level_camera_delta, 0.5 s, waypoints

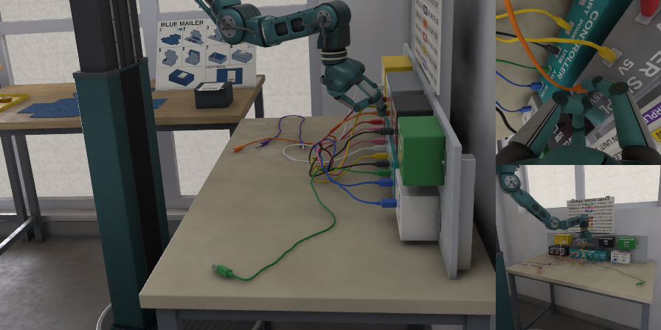R 269 388 1409, 65 76 -6, 75 -65 -7, 21, tips 0 30 107, 13 7 149, -11 6 149. Base. Camera 554, -2 33 94, 100 7 0

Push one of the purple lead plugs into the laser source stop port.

R502499500500500500521t500500500i511506502m487508502 B500500500
